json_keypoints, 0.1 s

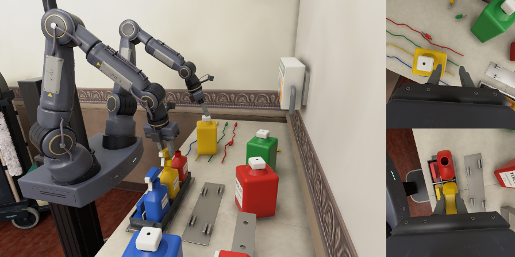R 385 -41 217, 4 24 -97, 100 -9 2, 23. L 438 343 252, 35 13 -93, 35 -94 0, 43. Base. Camera 707 -747 593, -28 89 -35, 96 28 -4
{"right": {"points": [379.9, -69.8, 333.0, 363.3, -39.4, 216.1, 406.4, -43.5, 216.9]}, "left": {"points": [396.1, 326.7, 363.8, 448.7, 313.0, 252.3, 426.3, 372.0, 252.3]}, "base": [0.0, 0.0, 0.000]}

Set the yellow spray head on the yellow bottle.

{"right": {"points": [380.5, -75.1, 331.9, 375.4, -43.9, 215.7, 395.6, -45.8, 216.1]}, "left": {"points": [396.1, 326.7, 363.8, 448.7, 313.2, 252.2, 426.4, 372.2, 252.3]}, "base": [-0.2, 0.0, 0.000]}
